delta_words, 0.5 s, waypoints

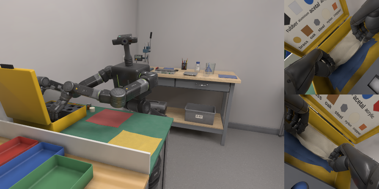R -672 480 1090, 5 99 13, -32 14 -94, 0, tips 16 45 122, 20 59 125, 4 58 125, -12 53 121, -28 55 109. L -524 480 1019, -7 99 13, 61 -6 79, 0, tips 16 -45 122, 21 -58 125, 4 -57 123, -12 -54 122, -27 -56 109. Base. Camera 1307, 1 29 96, 100 -2 0

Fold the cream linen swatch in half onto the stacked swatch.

R right 1 down 2 away 2 tipaway 0t501512495i500490497m501495498r500500500l500500500 L down 3 away 2 tipaway 0t502488495i499511496m500500500r500500500l500499500
